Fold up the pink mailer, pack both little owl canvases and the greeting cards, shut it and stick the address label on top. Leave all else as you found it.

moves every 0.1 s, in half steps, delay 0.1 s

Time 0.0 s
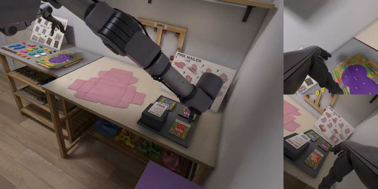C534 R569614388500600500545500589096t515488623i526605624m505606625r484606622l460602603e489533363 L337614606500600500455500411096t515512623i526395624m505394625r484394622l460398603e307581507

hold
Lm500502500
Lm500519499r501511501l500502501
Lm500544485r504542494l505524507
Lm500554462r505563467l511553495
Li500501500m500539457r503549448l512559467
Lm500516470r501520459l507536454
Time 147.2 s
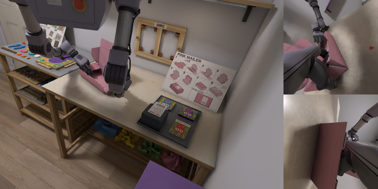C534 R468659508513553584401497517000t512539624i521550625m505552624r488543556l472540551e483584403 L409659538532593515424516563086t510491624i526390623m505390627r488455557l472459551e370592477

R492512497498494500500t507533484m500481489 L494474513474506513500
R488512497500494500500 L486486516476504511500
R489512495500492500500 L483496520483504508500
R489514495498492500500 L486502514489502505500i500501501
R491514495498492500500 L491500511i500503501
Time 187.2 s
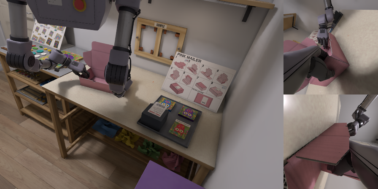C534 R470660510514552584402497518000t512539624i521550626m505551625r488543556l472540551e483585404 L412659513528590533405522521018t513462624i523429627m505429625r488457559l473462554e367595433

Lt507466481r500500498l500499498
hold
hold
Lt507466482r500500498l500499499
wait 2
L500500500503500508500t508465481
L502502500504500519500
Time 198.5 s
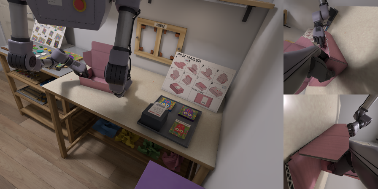C534 R469660510514552584402497518000t511539623i521550626m505551625r488543556l472540551e483585404 L412660514520591535404512524005t513464624i521445622m505444623r488454560l473462555e369595432

L501498492t506465482l500499498
Ll500499498
Lm500511494r500501499l500499498
hold
hold
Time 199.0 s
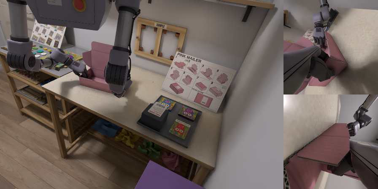C534 R469660509514552584402497518000t511539623i521550626m505551625r488543556l472540551e483585404 L412660513521592534404513524004t514463624i521444623m505443623r488454559l472461552e368595432

L502500500501500506500
L504500500502500514500
L504500499504500517500t505467483i499509496r500501499l500499499
L504502499504498517500
L502502498502498512500i499510496r500501499
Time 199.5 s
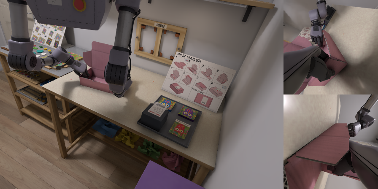C534 R469660509514552584402497518000t511539623i521550626m505551625r488543556l472540551e483585404 L412660513511593536403502524003t514462624i521444623m505443623r488456557l472460551e371595430

L502500500501500508500
hold
Lt504474489i500506498m500507497r500501499
Lt504474488
Lt503477490i500505498m500506497
Lt504474488i499507497m500508496
Lt504471486i499509496m500510496
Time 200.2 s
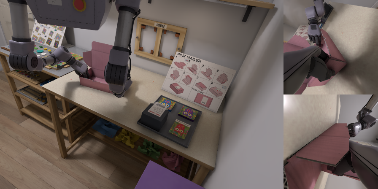C534 R469660509514552584402497519000t511539623i521550626m505551625r488543556l472540551e483585404 L412660513508593537403498524004t514462624i521444622m505443622r488457556l472460551e372595430

Lt506469485i499513494m500512493
Lm500513492
Li499513494
Lm500512493
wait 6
L498504500497500492500
L498506500496500481500
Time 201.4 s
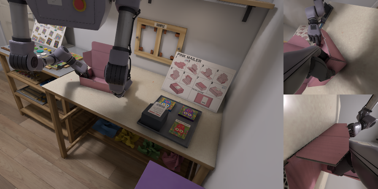C534 R470660509514552584402497518000t511539623i521550626m505551625r488543556l472540551e483585404 L412660513509593536403500524003t514462624i521444622m505444621r488457556l472460551e372595430

L498510500495500479500
L498514500494498481500
L500520500496498485500i499511495
L500524500i499511495
L500530500
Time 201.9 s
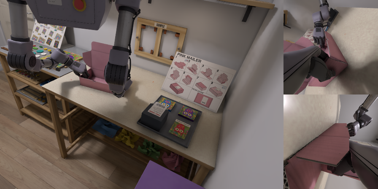C534 R469660509514552584402497518000t511539623i521550626m505551625r488543556l472540551e483585404 L412660513521591535404513524004t514465624i521446622m505445621r488455557l472460551e369595431

L502534498496500500500
L502536498496500503500
L502540498495500505500
L502540498497500508500
L502540498497500508500
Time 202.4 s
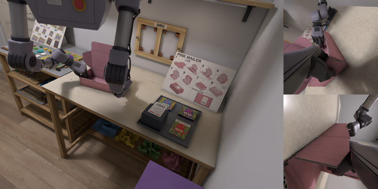C534 R469660509514552584402497519000t511539623i521550626m505551625r488543556l472540551e483585404 L412660513516591537403507524004t514464624i521446622m505445621r488456556l472460551e370595430

hold
hold
hold
hold
hold
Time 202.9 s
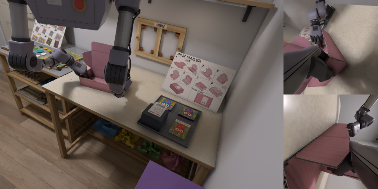C534 R469660509514552584402497519000t511539623i521550626m505551625r488543556l472540551e483585404 L412661513514592537403505524004t514464624i521446622m505445620r488456555l472460551e371595430

hold
R500500500t505522491i499486494m500493496 L502536496495498505500
R500498498t501504499i500498499m500499499 L503532494498498514500
Rt500499500i500501500m500501500 L503526492500498516500
L503522490500498516500
Rt500499500 L503516490500498518500
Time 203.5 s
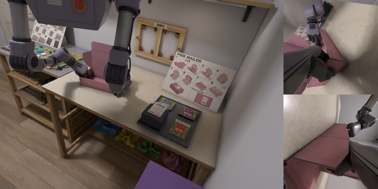C534 R469660509514553584402497518001t511537624i521553626m505553626r488543556l472540551e483585404 L412661513504592539403494522003t513464624i521446622m505445620r488457555l472460551e374594428

Ri500501500m500501500 L503512488502498518500
Rt500497500i500504500m500504500
R500500498t501493500i501511500m500509500r500499504l500498503
Rt502490500i501512500m500511500r500499505l500499504 L501512492498500502500
Rt503489500i501512499m500511500r500499505l500499505
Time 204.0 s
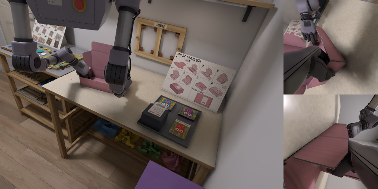C534 R469660510514553584402497518013t512532624i522560626m505559625r488542558l473539552e483584404 L413661513496591541403486521003t513464624i521446622m505445620r488457556l472460551e378594426

Rt502490500i501510499m500511500r500499505l500499505
Rt501490500i501510500m500511500r500499505l500499504
Rt501489500i501510500m500511500l500499503
Rt500489500i501510500m500510500
Rt500489500i501511500m500510500
